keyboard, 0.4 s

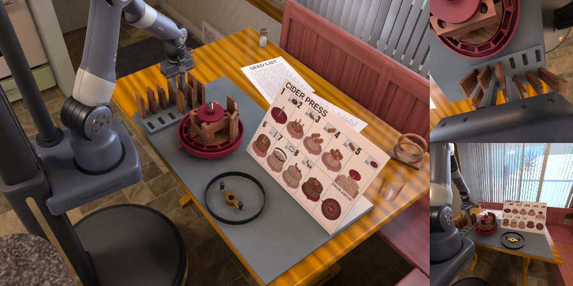R -138 958 1173, 0 100 0, -83 0 -56, 22. Base. Camera 1862, 0 73 68, 100 0 0

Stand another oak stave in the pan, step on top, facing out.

> d1 f18
